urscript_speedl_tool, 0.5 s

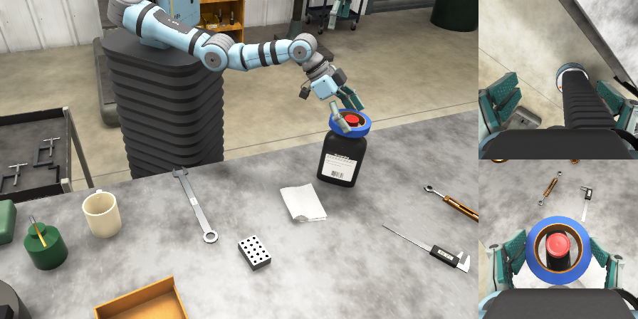R 318 561 829, 63 71 -31, -44 -1 -90, 99. L 335 451 1233, 0 100 0, -44 0 -90, 120. Camera 786, 2 65 76, 100 -3 0

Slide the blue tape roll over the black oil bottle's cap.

speedl(in_tool([-0.031, 0.000, 0.033, 0.00, 0.00, 0.00]), a=5) # right
rq_move(63) # right
speedl(in_tool([0.000, 0.000, 0.000, 0.00, 0.00, 0.00]), a=5) # left
rq_move(0) # left
